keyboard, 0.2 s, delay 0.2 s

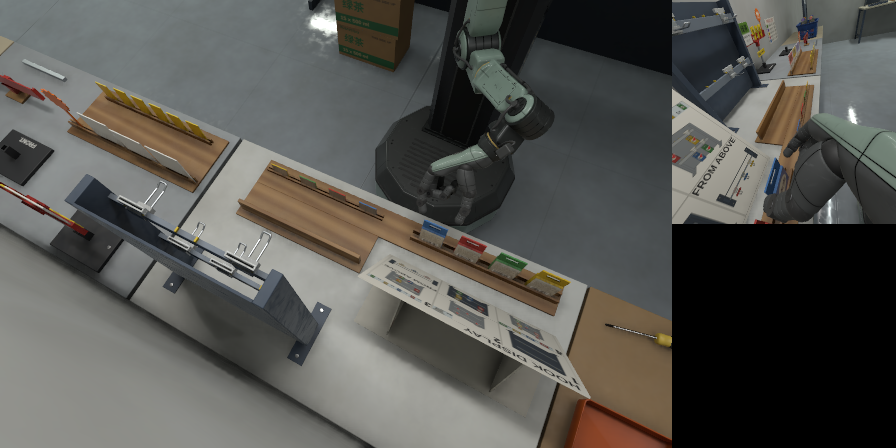R 167 861 396, -17 70 -69, -86 24 45, 43, tips 19 13 149, 19 99 150, 8 52 89, -13 48 80. Base. Camera 997, -8 91 40, 100 8 0

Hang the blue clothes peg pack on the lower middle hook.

> a4 f24 s8 i1 l1 z3
